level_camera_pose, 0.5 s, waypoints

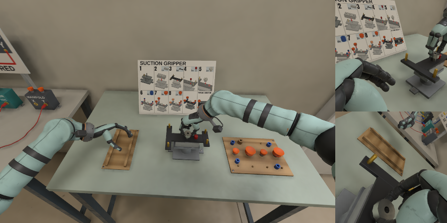R 84 501 408, 2 100 0, -96 2 26, 11, tips 12 23 103, 17 57 105, 6 37 60. L -163 476 350, 70 65 -30, -39 0 -92, 55, tips 12 -6 105, 18 -73 106, 3 -73 106. Base. Camera 628, 0 68 73, 100 0 0
R521625352502600500404502526011t500500500i500500500m500500500 L459619338570565470461500408055t500500500i500500500m500500500 B500500500

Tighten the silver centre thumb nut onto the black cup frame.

R521625352501600500472500596000t505519494i499480494m500500496
